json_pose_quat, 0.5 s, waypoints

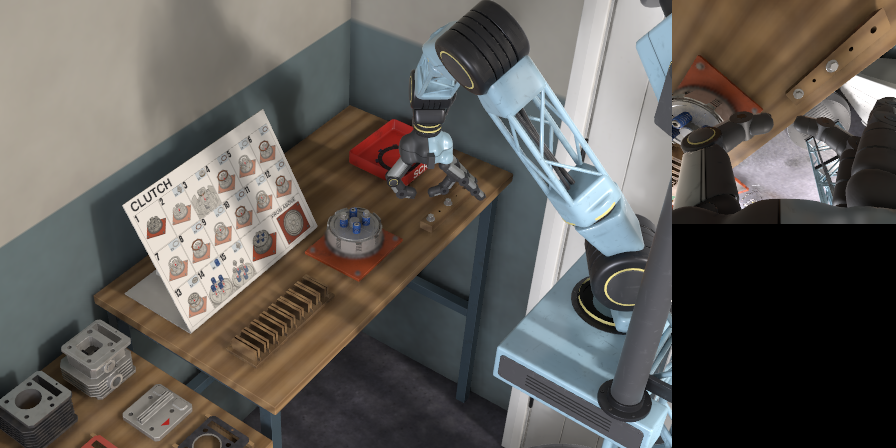R 574 -113 101, 0 0 -100, -70 -71 0, 25, tips 0 -26 158, 30 120 161, 0 23 160, -30 125 157. Base. Camera -359 1367 1486, 48 -60 -65, -78 -63 1
{"arm": {"position": [0.574, -0.113, 0.101], "rotation": [0.000, -0.926, 0.379, 0.001], "gripper": 0.025, "thumb": [0.000, -0.026, 0.158], "index": [0.030, 0.120, 0.161], "middle": [0.000, 0.023, 0.160], "ring": [-0.030, 0.125, 0.157]}, "base": [0.000, 0.000, 0.000]}

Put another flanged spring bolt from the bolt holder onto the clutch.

{"arm": {"position": [0.559, -0.140, 0.056], "rotation": [0.002, -0.921, 0.390, 0.002], "thumb": [0.000, -0.025, 0.157], "index": [0.030, 0.125, 0.157], "middle": [0.000, 0.024, 0.160]}}
